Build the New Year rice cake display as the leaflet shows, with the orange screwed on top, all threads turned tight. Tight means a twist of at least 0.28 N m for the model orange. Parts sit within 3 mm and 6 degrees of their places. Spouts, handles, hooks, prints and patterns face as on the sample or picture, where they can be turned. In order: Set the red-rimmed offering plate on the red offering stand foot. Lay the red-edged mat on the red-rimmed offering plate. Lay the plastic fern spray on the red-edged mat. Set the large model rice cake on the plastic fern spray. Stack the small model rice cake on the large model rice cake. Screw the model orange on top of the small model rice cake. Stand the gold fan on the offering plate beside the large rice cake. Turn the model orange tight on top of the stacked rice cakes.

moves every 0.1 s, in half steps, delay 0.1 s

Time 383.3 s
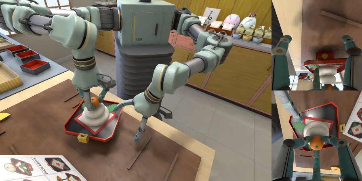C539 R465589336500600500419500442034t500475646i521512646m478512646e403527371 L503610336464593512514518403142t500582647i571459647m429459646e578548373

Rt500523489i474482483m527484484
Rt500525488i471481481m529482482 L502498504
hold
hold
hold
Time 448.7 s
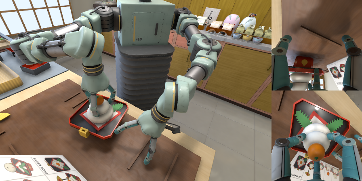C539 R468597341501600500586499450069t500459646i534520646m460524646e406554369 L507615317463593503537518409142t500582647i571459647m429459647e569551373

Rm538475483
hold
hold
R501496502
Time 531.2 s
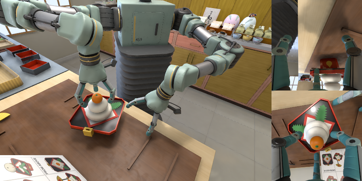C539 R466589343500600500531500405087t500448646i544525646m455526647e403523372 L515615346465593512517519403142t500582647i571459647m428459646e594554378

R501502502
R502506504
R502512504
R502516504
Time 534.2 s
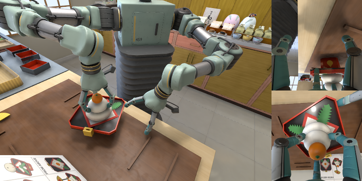C539 R466597343500600500537500407069t500458646i537522646m463522646e403526372 L513616347465593512517519403142t500582647i571459647m429459647e593555378

R501498502500504500500 L499496503
R501500502500510500500 L497496503
R502504504500520500500
R502506504500530500500 L495498504
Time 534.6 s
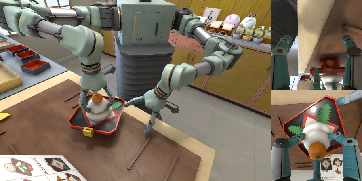C539 R466597343500600500535500406069t500458646i538521646m464523646e403526372 L513615347465593512517519403142t500582647i571459647m430460647e593555378

R502506504500540500500i460479482m537476482 L495498504
R503506503500546500500 L493500503m497498498
R503504501500550500500i458481481m535474482 L495500503500502500500
R503504501498552501500 L495500504m494495497
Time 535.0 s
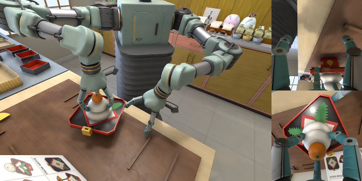C539 R466597344500600500516500401069t500458646i539519646m465523646e402527372 L512615347464593512517519403142t500582647i571459647m434463649e593555378

R503506501498542501500 Lm492494496
R503504501498532501500i458483482m534473483 Lm490492496
R502504499500522500500 Lm490491495
R502504499500520500500i457483481 Lm489490495
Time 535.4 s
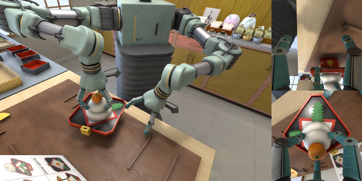C539 R466597344500600500496500400069t500457646i539519646m465523646e402528372 L512615347464593512517519403142t500582647i571459647m434464649e593556378

R502504499500518500500 Lm488489494
R504506500498516501500 Lm487488493
R504506500498512501500 Lm487488493
Ri458483482m535473482 Lm487488492
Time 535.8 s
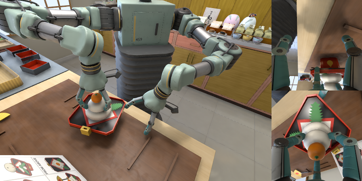C539 R466597343500600500489500401069t500457646i538520646m464522646e402528372 L512616347464593512517519403142t500582647i571459647m433462649e593556378

Lm486488492
Lm486488491
Lm485489491
Lm485489491
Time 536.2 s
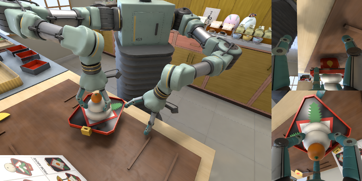C539 R466597343499600500487500401069t500457646i536522646m462521646e403528371 L512616347465593512517519403142t500582647i571459647m432459648e593556377

R503504501500506500500 Lm485490491
R503504501500512500500i462481483m538475482 Lm485491491
R503504501500518500500 Lm485492491
R503506501497524499500 Lm485493491
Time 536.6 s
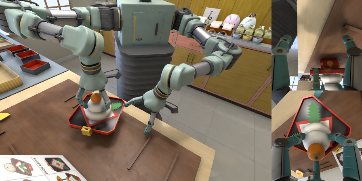C539 R466597343499600500485500401069t500458646i535522646m462521646e403529371 L512616347465593512516519403142t500582647i571459647m430457647e593556377

R503506501497528499500
R503506501497530499500 Lm485494491
R504506500500530500500
R504504500500532500500 Lm485493492
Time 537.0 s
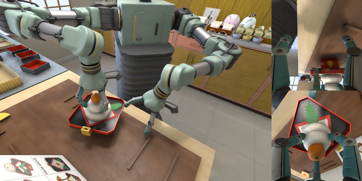C539 R466597343500600500472499404069t500458646i536522646m462521646e402529372 L512616347465593512516518403142t500582647i571459647m430458646e593555377

R504504500500528500500
R504506500499524498500
R504504500499518498500 Lm484492492
R504504500499514498500
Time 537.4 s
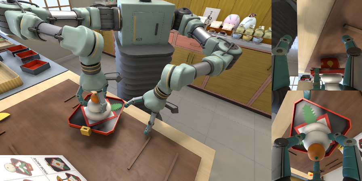C539 R466597343500600500460500408069t500458646i536521646m462521646e402530371 L513616347465593512516518403142t500582647i571459647m430459647e593555377

R504504500498514501500
R504504500498514501500
R505504502498516501500
R505504502499520498500
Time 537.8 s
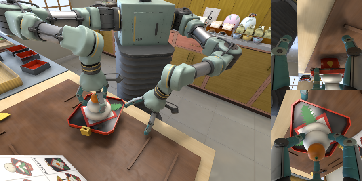C539 R466597343499600500455500411069t500458646i536522646m462521646e402530371 L513616347465593512516519403142t500582647i571459647m429459647e593556378

R504506500499526498500 Lm485492490
R504504500499530498500i462480482
R504504500500528500500
Lm484490490
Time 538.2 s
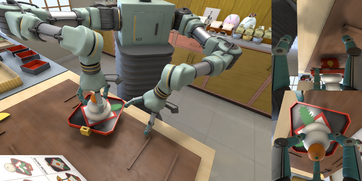C539 R466597343500600500445500416069t500458646i536521646m462522646e402530371 L512616347465593512516518403142t500582647i571459647m429461647e593556377

hold
hold
Lm484489491
hold
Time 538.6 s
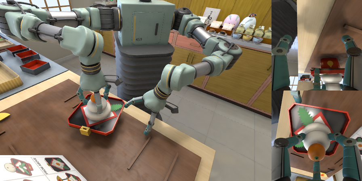C539 R466597343499600500441500419069t500458646i536522646m462522646e402531371 L512616347465593512517519403142t500582647i571459647m429460646e593556377

hold
hold
hold
R505504502497512499500
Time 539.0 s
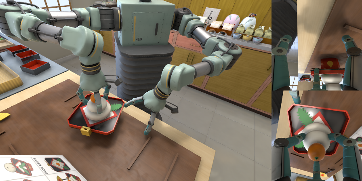C539 R466597343499600500441500419069t500458646i535522646m462521646e402531371 L512616347465593512516519403142t500582647i571459647m429458647e593556377

R505504502497522499500
R505504502499534498500
R504504500500544500500 Lm486493491
R504504500500552500500
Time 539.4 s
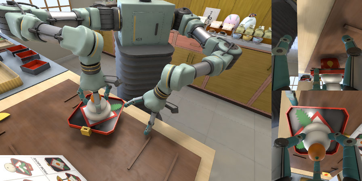C539 R466597343499600500433500426069t500458646i537521646m463523646e402531371 L513616347465593512516518403142t500582647i571459647m428458647e593555377

R504504500497554499500
R504504500497546499500i459484482m535469481
R501498502500486500500i458487482m534467481 L501498502500500500500
Ri457489482m532465481 Lm485489490
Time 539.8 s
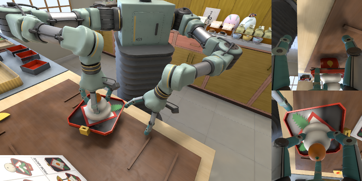C539 R466597344499600500418499443069t500459646i539517646m466528646e402532371 L513615347464593512517519403142t500582647i571459647m429462647e593555378

hold
hold
Ri463485483 Lm490493493
Lm491494495
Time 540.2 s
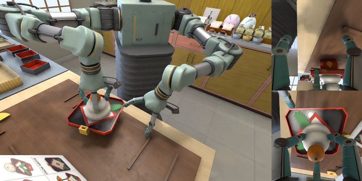C539 R466597343499600501427500432069t500459646i533521645m460523646e402531371 L513616346465593512517519403142t500582647i571459647m424456643e593555378

L496496506m492495496
Lm493496496
Lm494496496
Lm495497497
hold
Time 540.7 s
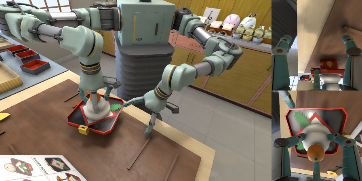C539 R465597344499600501427500432069t500459646i533521646m459523646e402531371 L513616346465593512517519403142t500582647i571459647m425457644e593555378

Ri465485484m539471481 Lm496497498
Lm497497498
R503502501497506499500 L495496504m498497499
R503504501497512497500 L493496503500502500500m498498499
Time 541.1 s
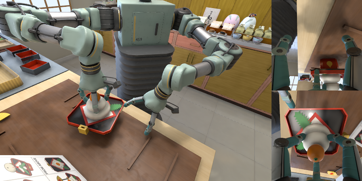C539 R465597344499600501427500432069t500459646i532521645m459522646e402531371 L513616347464593512517519403142t500582647i571459647m425457645e593555378

R503506501497522497500 L493496503m499498499
R504506498499532498500i466484485m540471481 L491496504m498498499
R504506498499540498500 L491498504m498497499
R504506498499546498500 L491498504500504500500
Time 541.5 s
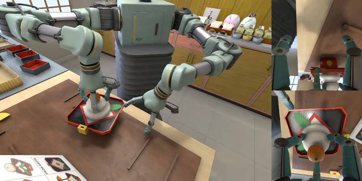C539 R465597344500600500422500438069t500459646i533521646m459524646e401532372 L512615346464593512517519403142t500582647i571459647m428459646e593555377

R503506497497550499500i465487485 L491500504
R503506497497550499500 Lm493493496
R505506496497542499500i464491486m536466482 L492502506499502498500m491491494
R504506494497532499500i463493486m534463481 L493502508m489489493
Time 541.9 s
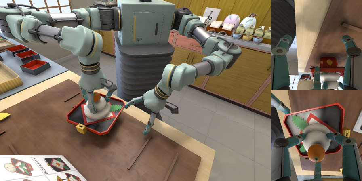C539 R465597344499600500410500456069t500459645i536517646m463528646e401533372 L512614346463592512516519403142t500582647i571459647m434464649e592555377

R504506494497526499500 Lm488487493
R504506494497524499500i463483483m538469482 Lm486485492
R501498502500496500500 L501498502500500500500m485483492
Lm484482491
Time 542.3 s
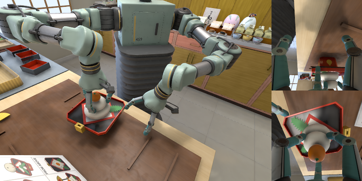C539 R465597344499600500406500466069t500460645i536516645m463531646e401534372 L512614346463592512517519403142t500582647i571459647m434467649e592555377

Lm484482490
Ri463487483m537466482
hold
Lm487492492
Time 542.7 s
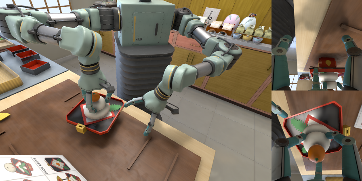C539 R465597344499600501408500461068t500460645i536514645m464532646e401533372 L512615345463592512517519403142t500582647i571459647m430455646e593555377

Rt500521494i473489490m529475489 L498496505500502500500m488493492
R504498500497496499500t500506499i491497498m508492499 L504496500499504498500m488494492
R504498500497492497500t500499500i501500500m499500500 L509496496m488495493
R504498500497492497500t500498500i501501500m498501500 L516498488498500496500
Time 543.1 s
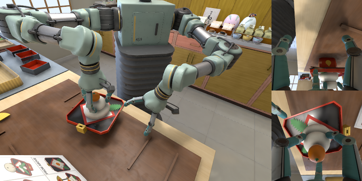C539 R465597344499600501408500460070t500459645i537514645m464533646e401533372 L512614345464592512516519403142t500582647i571459647m427453644e593555377

R503498501t500497500i503501500m498501500 L518498476499494498500m493499496
Rt500495500i504503500m497501500 L510498460499488498500m506507505
Rt500491501i508508501m492500501 L497496446500482500500m510509507
R502496504500498500500i506509501m491496501 L481494436500480500500m509507506
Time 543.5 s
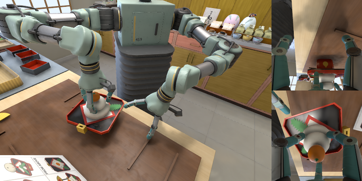C539 R465597344501600499409500458078t500455646i540517646m460535646e401533372 L514614340464593511519519404142t500582647i571459647m421453642e592554377

R500496504m494494501 L473496431500478500500m506504503
R498496505500496500500i501504500m499494500 L465496430498478501500
R496498506500496500500m502496500 L464498431498480501500
R496498506500494500500m502497500 L465500439498484501500
